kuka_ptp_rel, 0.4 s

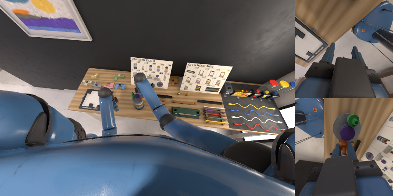R joints -39 27 78 0 -106 -76, 482 106 226, 0 0 -100, 91 41 0, 24. L joints 18 -8 120 0 -112 -69, 362 306 201, 0 0 -100, -78 -62 0, 56. Torso joints 791. Base. Camera 93 8 947, 46 6 -89, 13 -99 0

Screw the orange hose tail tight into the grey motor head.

R: PTP_REL {A1 -0.04, A2 -0.06, A3 0.04, A4 -0.17, A5 0.21, A6 51.61}
R: GRIP(19.7)
